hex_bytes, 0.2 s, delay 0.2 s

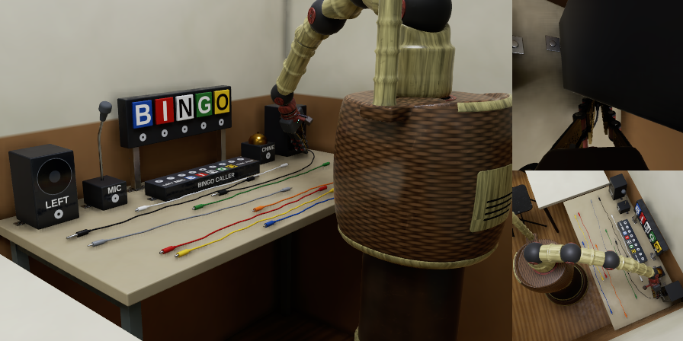R 183 489 2098, 33 81 49, 53 -59 61, 13. Base. Camera 1308, 0 27 96, 100 0 0

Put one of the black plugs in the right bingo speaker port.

80B7F47FE7D77F97FEFFF800800800
